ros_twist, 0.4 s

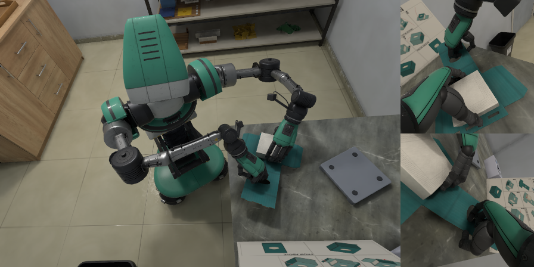R 562 131 31, 22 -27 -94, 76 65 -1, 13, tips 17 27 107, 18 65 108, 6 45 66, -10 42 58, -22 41 53. L 492 279 28, -14 -17 -98, -62 78 -5, 96, tips 16 13 122, 21 -100 126, 4 -99 125, -13 -97 122, -28 -98 106. Base. Camera 791 -95 834, -53 17 -83, 47 87 -12

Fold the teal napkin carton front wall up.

right_twist: {linear: {x: -0.002, y: 0.002, z: 0.011}, angular: {x: -0.08, y: -0.07, z: 0.00}}
right_gripper: {position: 0.000}
right_thumb: {thumb_x: 0.000, thumb_y: 0.000, thumb_z: 0.000}
right_index: {index_x: 0.000, index_y: -0.003, index_z: 0.000}
right_middle: {middle_x: 0.000, middle_y: 0.001, middle_z: -0.003}
right_ring: {ring_x: -0.001, ring_y: 0.000, ring_z: -0.004}
right_little: {little_x: -0.001, little_y: 0.003, little_z: -0.003}
left_twist: {linear: {x: 0.000, y: 0.000, z: 0.000}, angular: {x: 0.00, y: 0.00, z: 0.00}}
left_gripper: {position: 0.083}
left_thumb: {thumb_x: 0.000, thumb_y: 0.000, thumb_z: 0.000}
left_index: {index_x: 0.000, index_y: 0.000, index_z: 0.000}
left_middle: {middle_x: 0.000, middle_y: 0.000, middle_z: 0.000}
left_ring: {ring_x: 0.000, ring_y: 0.000, ring_z: 0.000}
left_little: {little_x: 0.000, little_y: 0.000, little_z: 0.000}
cmd_vel: {linear: {x: 0.000, y: 0.000}, angular: {z: 0.000}}
